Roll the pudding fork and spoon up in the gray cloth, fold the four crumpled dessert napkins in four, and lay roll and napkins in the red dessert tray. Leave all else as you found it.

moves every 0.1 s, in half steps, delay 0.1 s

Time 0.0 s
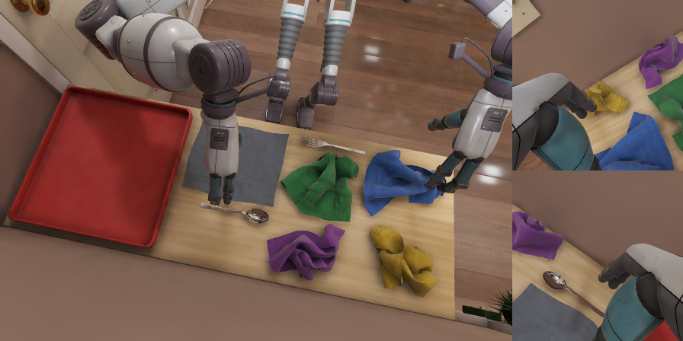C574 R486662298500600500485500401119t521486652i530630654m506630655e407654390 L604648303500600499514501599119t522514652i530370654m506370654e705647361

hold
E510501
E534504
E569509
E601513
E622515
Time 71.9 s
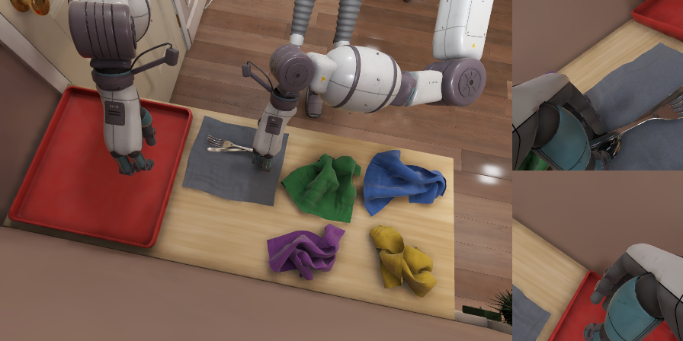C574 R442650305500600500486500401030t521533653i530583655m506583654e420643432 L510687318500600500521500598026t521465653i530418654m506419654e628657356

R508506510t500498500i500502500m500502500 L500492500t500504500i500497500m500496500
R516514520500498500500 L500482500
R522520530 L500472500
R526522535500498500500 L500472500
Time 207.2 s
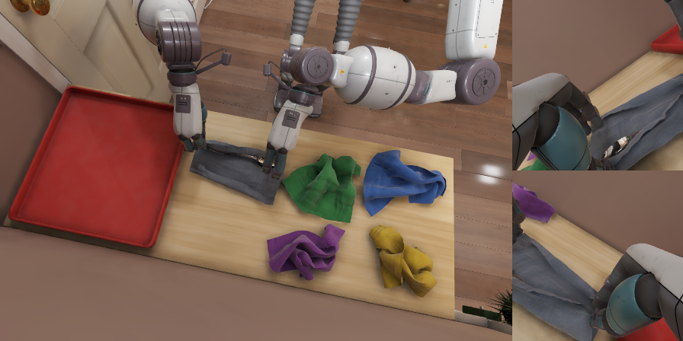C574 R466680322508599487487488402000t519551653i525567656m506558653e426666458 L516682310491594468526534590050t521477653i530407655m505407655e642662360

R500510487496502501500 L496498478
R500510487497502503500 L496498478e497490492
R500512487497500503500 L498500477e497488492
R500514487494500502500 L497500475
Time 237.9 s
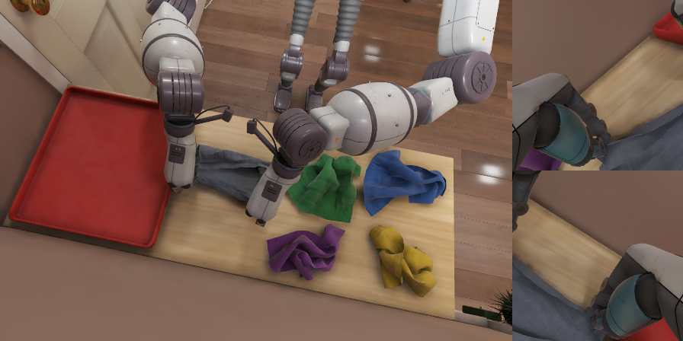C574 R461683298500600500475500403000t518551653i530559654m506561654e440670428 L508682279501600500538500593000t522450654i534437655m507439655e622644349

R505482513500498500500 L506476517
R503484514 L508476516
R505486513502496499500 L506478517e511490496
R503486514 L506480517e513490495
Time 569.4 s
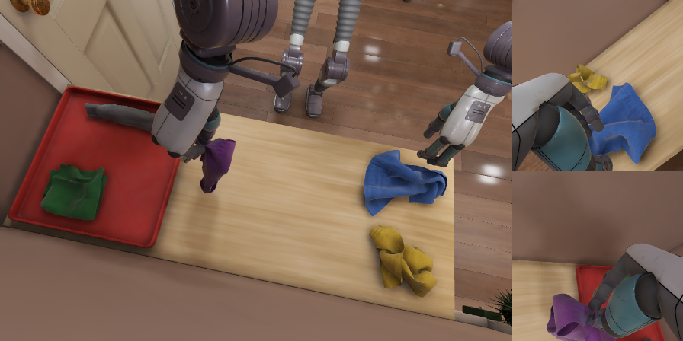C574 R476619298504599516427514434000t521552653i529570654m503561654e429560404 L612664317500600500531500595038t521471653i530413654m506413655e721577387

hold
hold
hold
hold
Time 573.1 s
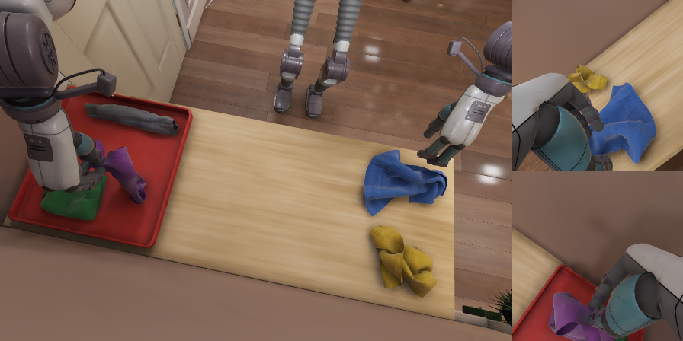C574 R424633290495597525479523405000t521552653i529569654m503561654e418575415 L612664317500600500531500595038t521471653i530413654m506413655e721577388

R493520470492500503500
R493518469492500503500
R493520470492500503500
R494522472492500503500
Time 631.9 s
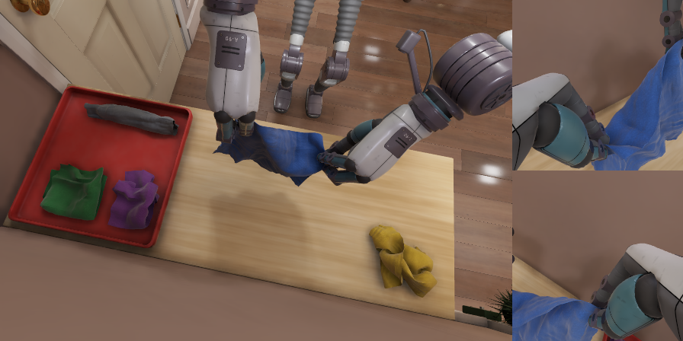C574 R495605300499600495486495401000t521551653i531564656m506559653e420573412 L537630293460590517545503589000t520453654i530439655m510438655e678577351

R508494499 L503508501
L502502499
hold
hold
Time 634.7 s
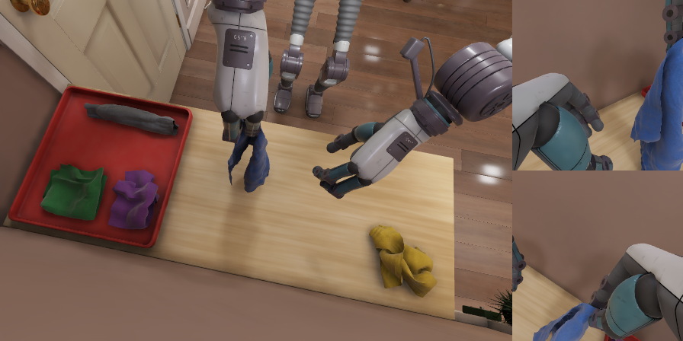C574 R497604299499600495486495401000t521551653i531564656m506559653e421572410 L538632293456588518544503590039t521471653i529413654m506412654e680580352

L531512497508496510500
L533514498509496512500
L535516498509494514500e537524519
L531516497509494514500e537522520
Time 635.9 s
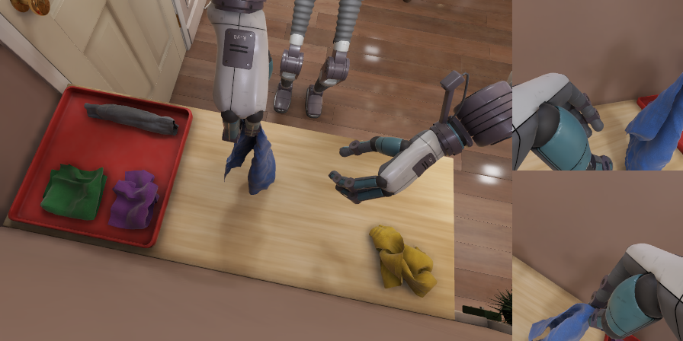C574 R497604299499600495486495401000t521551653i531564656m506559653e421572410 L548640293433569527537500593039t521471653i529413654m506412654e694595359

L501526504507496519500
L501526504507498519500
L499524504507498519500e507534508
L499526504507498519500
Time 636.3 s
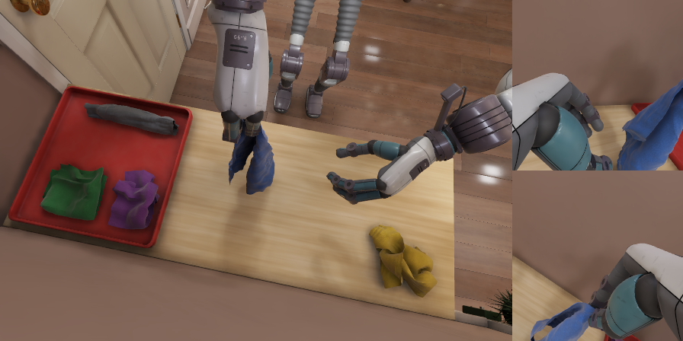C574 R497604299499600495486495401000t521551653i531564656m506559653e421572410 L548645294424559528534500594039t521471653i529413654m506412654e697603362

L499524504506496517500
R500498500 L501524504506496515500
L499518503506498515500
L499518503505498513500
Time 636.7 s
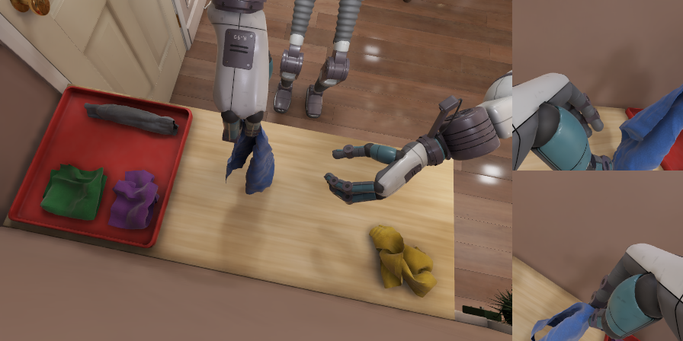C574 R497604299499600495486495401000t521551653i531564656m506559653e421572410 L548649295417549528532500595039t521471653i529413654m506412654e698610363

L499514503504498511500
L501512502503498508500
hold
L500502500499500503500
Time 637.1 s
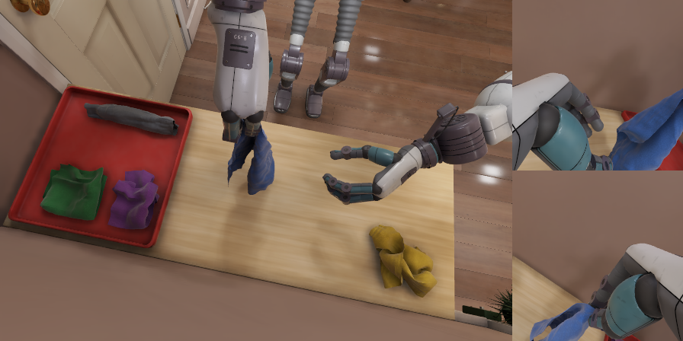C574 R497604299499600495486495401000t521551653i531564656m506559653e421572410 L548652296414542529531499595039t521471653i529413654m506412654e698618365

L500500500
hold
hold
hold
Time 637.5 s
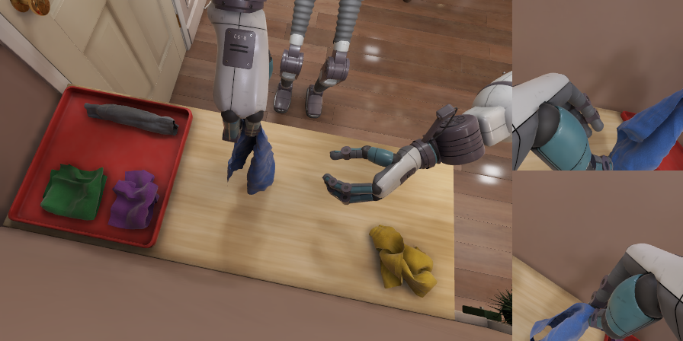C574 R497604299499600495486495401000t521551653i531564656m506559653e421572410 L548652295413541529531500595039t521471653i529413654m506412654e698619366

hold
hold
R500500500500506500500 L497500499
R502500499500510500500 L495500498501500502500
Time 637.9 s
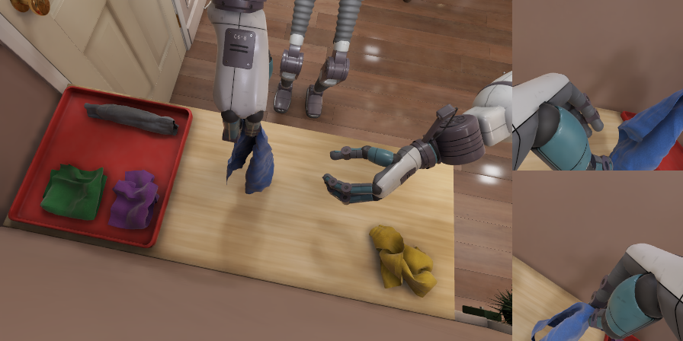C574 R497604299499600495486495401000t521551653i531564656m506559653e421572410 L548652295413541529531500595039t521471653i529413654m506412654e698619366

R504498501500514500500 L493500498
R503498501502516499500 L493502498501500502500
R503498503502520499500 L492498496501500504500
R503500503502522499500 L490500497
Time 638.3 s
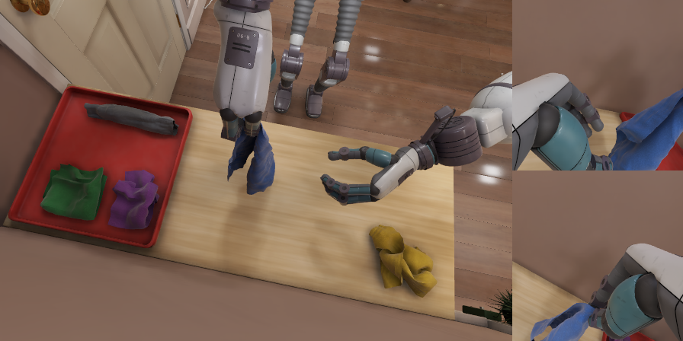C574 R497604299499600496476496403000t521551653i531565656m506559653e422571409 L546652295413540529531500595039t521471653i529413654m506412654e697620365

R505500502500524500500 L490500495501500504500
R504498501500524500500e515484484 L490500495501500504500
R504498501500526500500 L490502495501500504500
R505498502502528499500 L488500496501500504500
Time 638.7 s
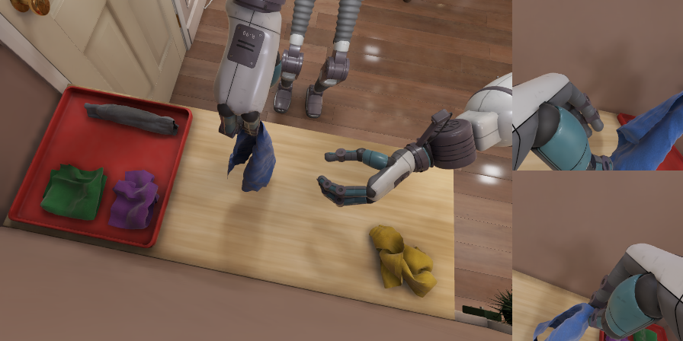C574 R498604300499600496460496408000t521551653i531565656m506558653e425570406 L544652294412537529532500595039t521471653i529413654m506412654e696623365

R505500502503528501500 L488502496501500504500
R505498502503528501500 L488502496501500504500
R505498502502530499500 L487500494502500506500
R505498502502530499500e525482476 L487500494
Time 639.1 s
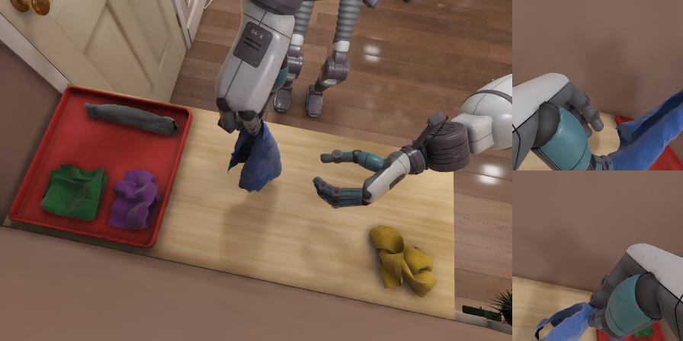C574 R499604300499600497443497418000t521551653i531565656m506558653e429567401 L542652293411534530532500595039t521471653i529413654m506412654e694626364

R505498502502530499500 L486502497501500504500
R505496502501530502500 L488498496499498504500
R505500502503530501500 L486502497502498506500
R504500501502530499500e528474479 L487500494502500506500
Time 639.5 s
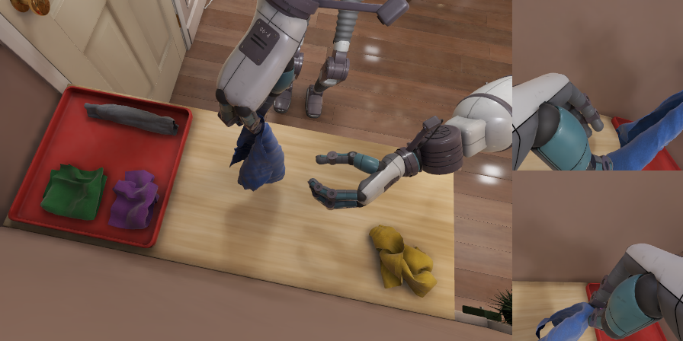C574 R500603301499600498427498432000t521551653i531565656m506558653e433565397 L539652292410531530531500595039t521471653i529413654m506412654e691630364

R506500500502530499500e531458485 L487502494501500504500
R505498502500528500500e531448491 L490500495501500504500
R506496504502526499500e531452491 L489500498501500504500
R504496505502526499500e530452493 L489502498501500504500
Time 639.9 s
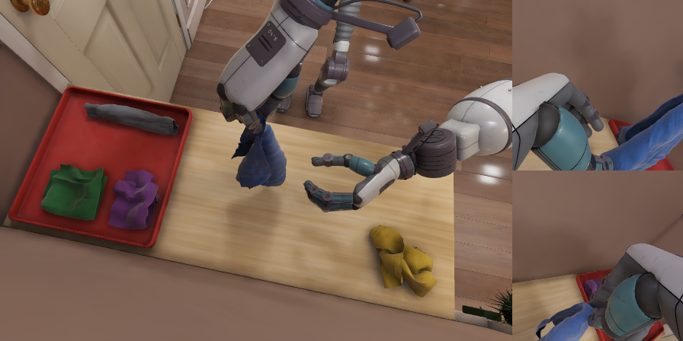C574 R501603301500600499415499448000t522551653i531565656m506558653e439558394 L537652291409528530532499595039t521471653i529413654m506412654e689633363

R504496501502524499500e531454493 L488500496499500504500
R503500501500522500500 L490502495501500504500
R504500501501520502500e521478492 L492502496
R503498501501518502500e521478492 L492498496501498504500
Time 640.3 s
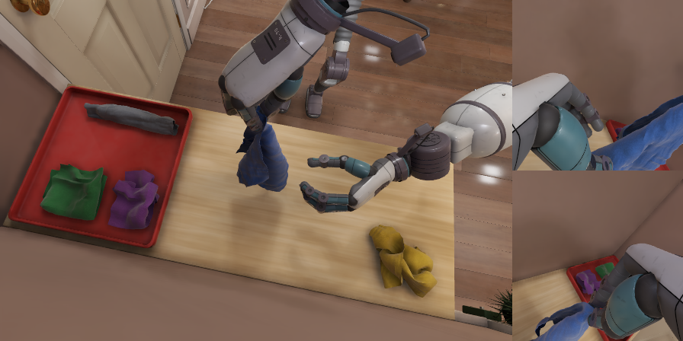C574 R502603302500600499407500463000t522551653i531565656m506558653e444550393 L534653291408526531532500595039t521471653i529413654m506412654e686637364

R503498501502516499500e521474494 L493500498
R503500503502512499500 L494502500501500502500
R501498502500508500500e510488498 L497498497
R500500500e506492500
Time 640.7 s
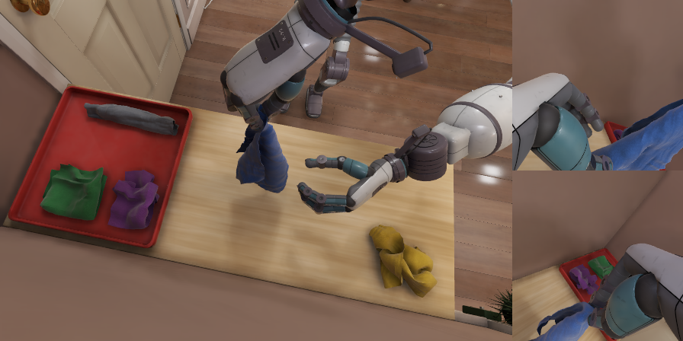C574 R502602302500600500404500472000t522551653i531565656m506558653e448546391 L533652290408524531531500595039t521471653i529413654m506412654e685638363

hold
hold
hold
hold
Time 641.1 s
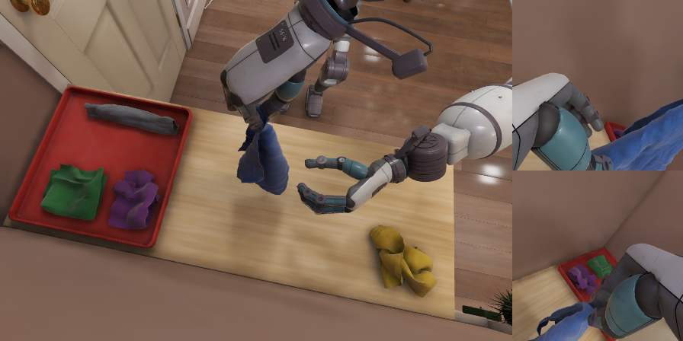C574 R502602302500600500404500473000t522551653i531565656m506558653e448545391 L533652290408524531531500595039t521471653i529413654m506412654e684638363

hold
hold
hold
hold
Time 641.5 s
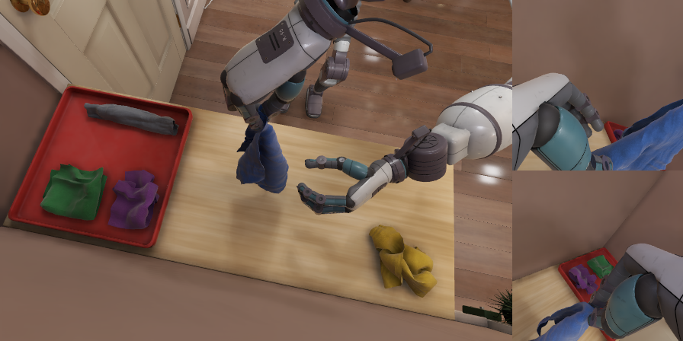C574 R502602302500600500404500473000t522551653i531565656m506558653e448545391 L533652290408524531531500595039t521471653i529413654m506412654e684638363

hold
hold
hold
hold
L495498493500502500500t500497500i500501501m500502501
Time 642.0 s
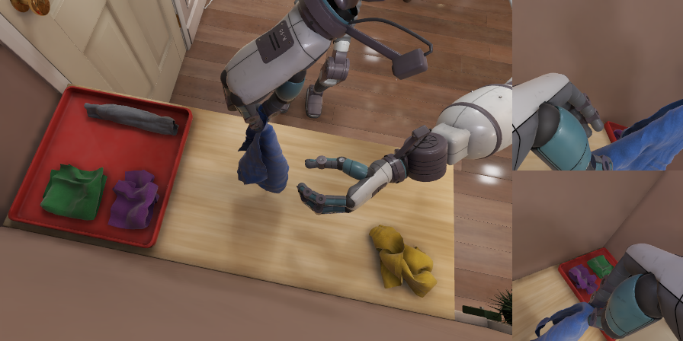C574 R502602302500600500404500473000t522551653i531565656m506558653e448545391 L533652290408524531531500595039t521471653i529413654m506412654e684638363

L491496486500504500500t500496500i500503501m500504501
L488494479501506502500i500504500m500504500
L485494476501508502500t501492499i500505499m500503499
L485494471501508502500t500499500i500502500
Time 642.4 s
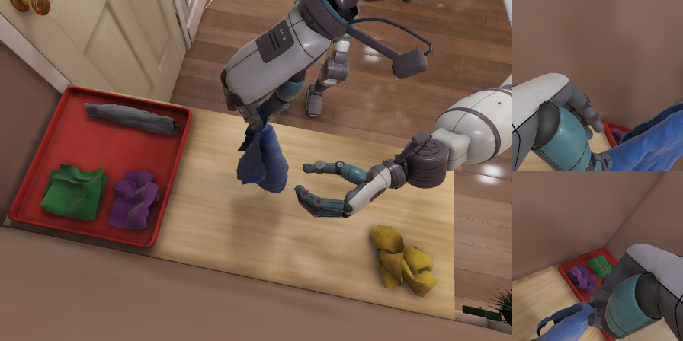C574 R502602302500600500404500473000t522551653i531565656m506558653e448545391 L531652287409524534534500594032t521468653i529416655m506416655e681641363

L483492472499510503500m500501500
L483494472498508501500e460510485
L481494477500508500500e462502484
L480490482501508502500e467500485
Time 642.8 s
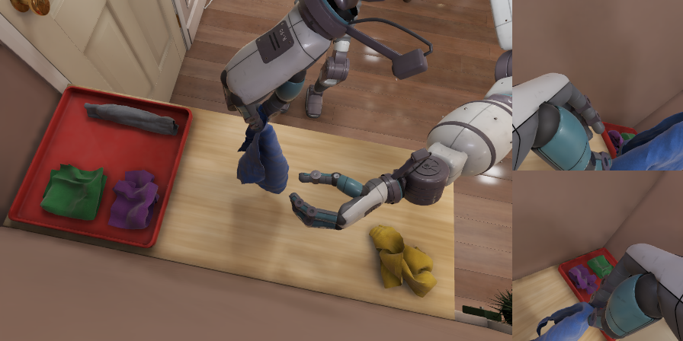C574 R502603302500600500404500473000t522551653i531565656m506558653e448545391 L528650282411523539540500592029t522467653i529417655m506417654e673646361

L481496490501508502500e469506490
L479494495
L478494499500504500500
L474496503500504500500
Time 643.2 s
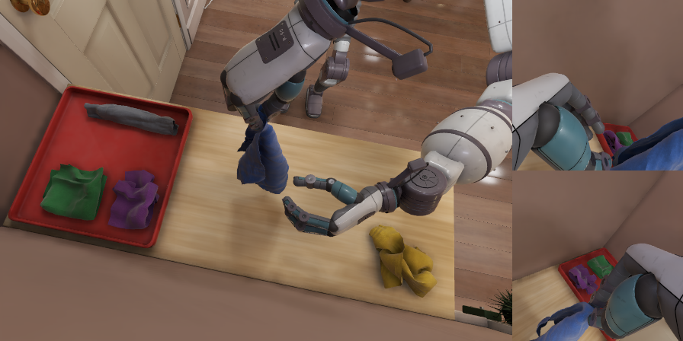C574 R502602302500600500404500473000t522551653i531565656m506558653e448545391 L524649280413522543545500590029t522467653i529417655m506417654e666646358

L469496503501504502500
L465494502501504502500
L465496504500506500500
L467496503500504500500
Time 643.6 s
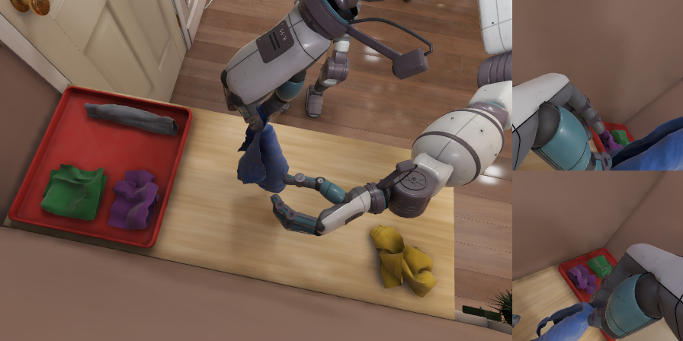C574 R502602302500600500404500473000t522551653i531565656m506558653e448545391 L518648281414521547548500588029t522467653i529417655m506417654e661647356

L470496505
L475498503501502502500
L483496500
L489498500500502500500
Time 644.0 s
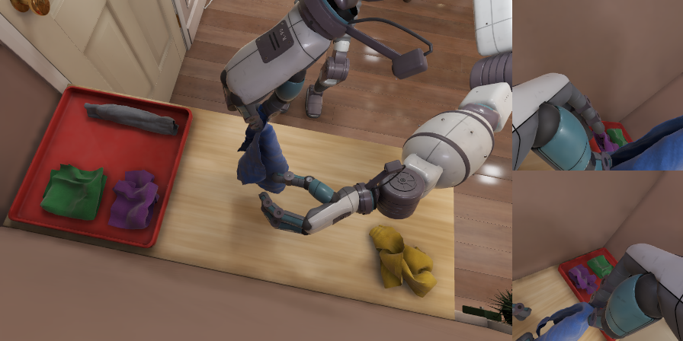C574 R502602302500600500404500473000t522551653i531565656m506558653e448545391 L512647281415521549550500587029t522467653i529417655m506417654e655647355

L496498501
hold
hold
hold
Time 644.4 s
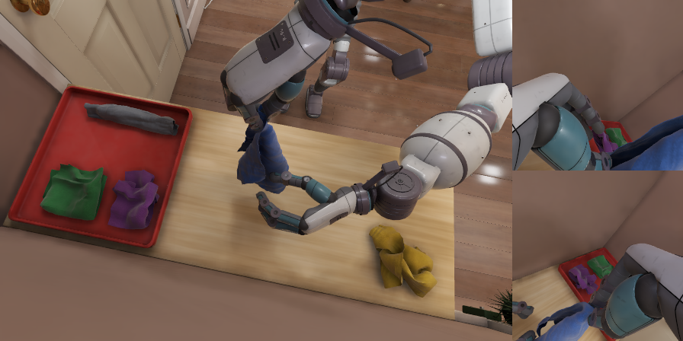C574 R502602302500600500404500473000t522551653i531565656m506558653e448545391 L511647282415521549550500586029t522467653i529417655m506417654e654647354

L494500502500498500500
L491498505500494500500
L486496509500492500500e514486497
L484494510500492500500
L483496511500494500500
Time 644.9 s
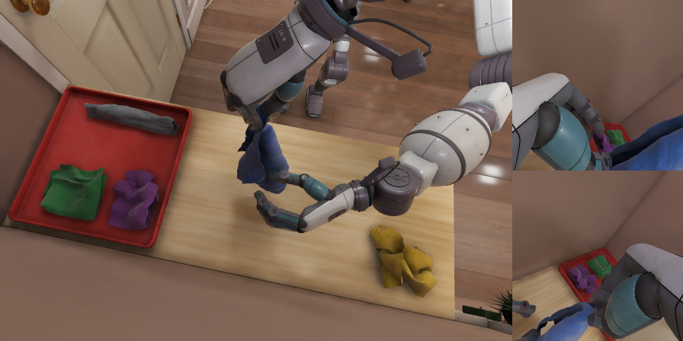C574 R502603302500600500404500473000t522551653i531565656m506558653e448545391 L510647282414521546547500588029t522467653i529417655m506417654e655646354

L482498509500494500500
L483498506
L482500504
L482502502
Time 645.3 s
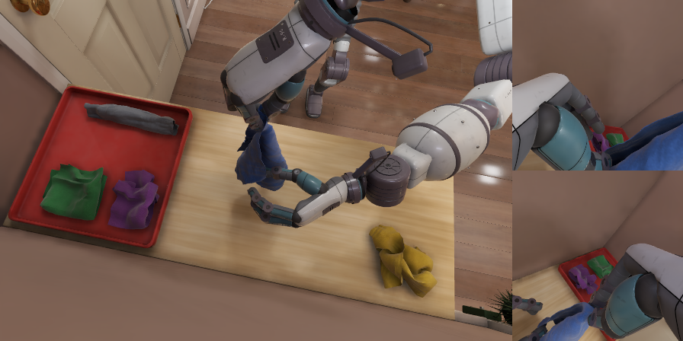C574 R502602302500600500404500473000t522551653i531565656m506558653e448545391 L506646284412521543544500590029t522467653i529417655m506417654e656644353

L480504503
L478504504
L480504503
L482502502
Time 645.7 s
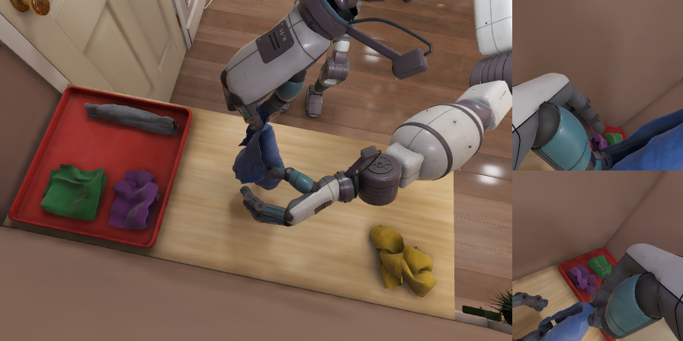C574 R502602302500600500404500473000t522551653i531565656m506558653e448545391 L502647285412521543544500590029t522467653i529417655m506417654e653644352

L484502504
L486504503
L490504502
hold
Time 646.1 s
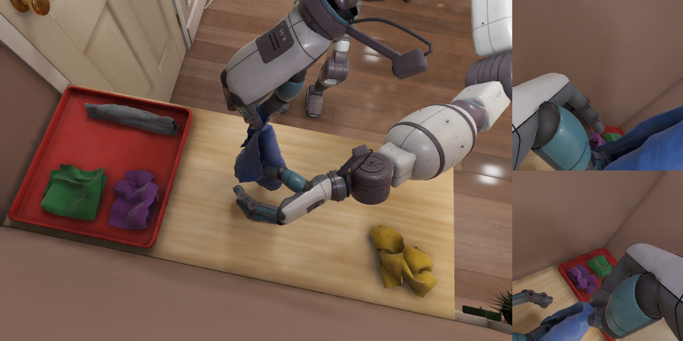C574 R502602302500600500404500473000t522551653i531565656m506558653e448545391 L499647285412521543544501590029t522467653i529417655m506417654e650644352

hold
hold
hold
hold
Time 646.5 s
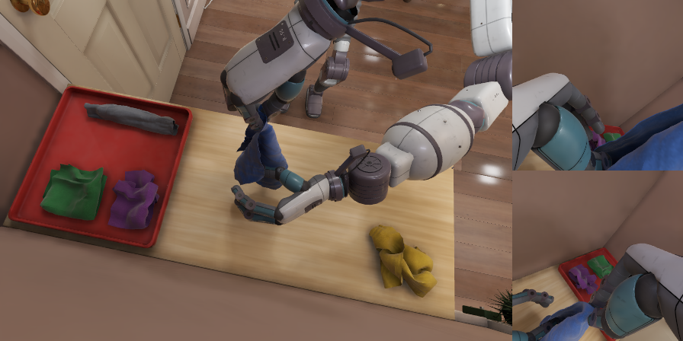C574 R502602302500600500404500473000t522551653i531565656m506558653e448545391 L498647285412521543544500590029t522467653i529417655m506417654e650644352

hold
hold
hold
hold
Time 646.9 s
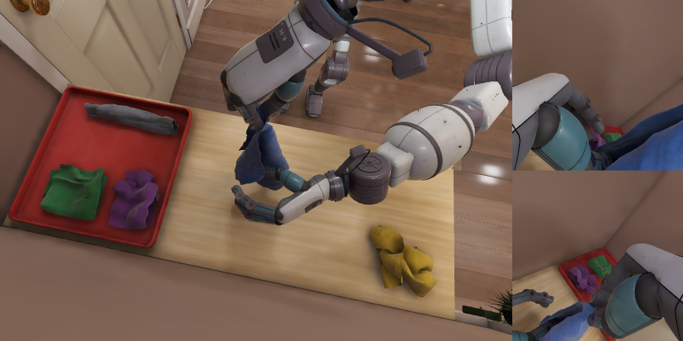C574 R502602302500600500404500473000t522551653i531565656m506558653e448545391 L498647285412521543544500590029t522467653i529417655m506417654e650644352

L500502500t500499500i500502500m500501500
L501506497503500501500t500498500i500503500
L501508497503498501500t501490498i500508498m500503499
L502510495t500499500i500502500m499500500
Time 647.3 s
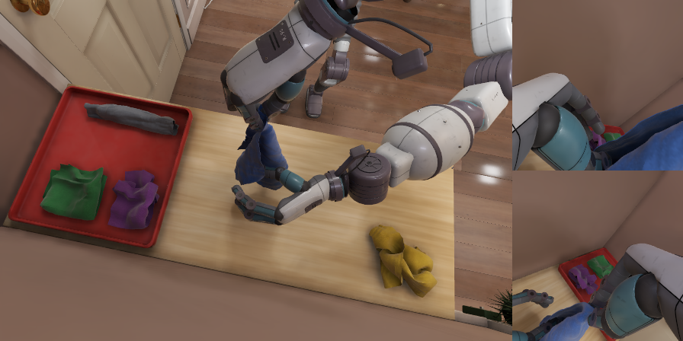C574 R502602302500600500404500473000t522551653i531565656m506558653e448545391 L498648285412520543544500590028t522466653i529418655m506418654e650645352

L502510495501498502500t499500500m500502500
L504514494
L502514495501498502500
L502512495501498502500t500501500
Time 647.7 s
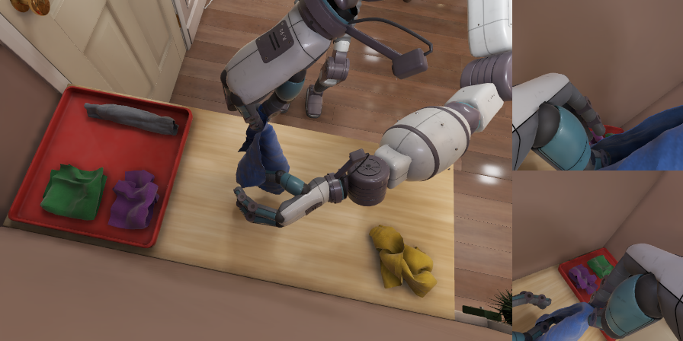C574 R502602302500600500404500473000t522551653i531565656m506558653e448545391 L499650284411519542543500590023t521464653i529421655m506419654e649647353

L503512497501498502500
L503510497501498502500
L502508495501498502500
L501508497
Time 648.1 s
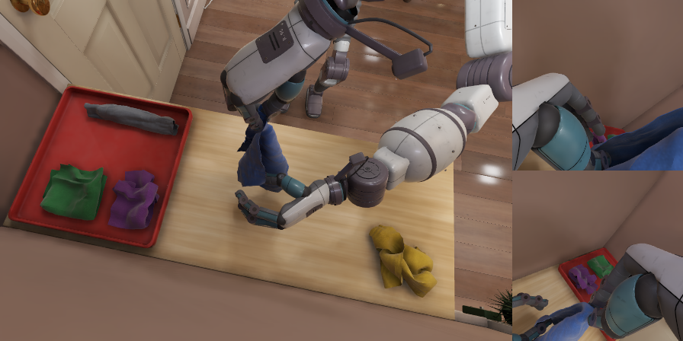C574 R502602302500600500404500473000t522551653i531565656m506558653e448545391 L500653283411518541542500591024t521464653i529421655m506420654e649650354

hold
L500502500
hold
hold
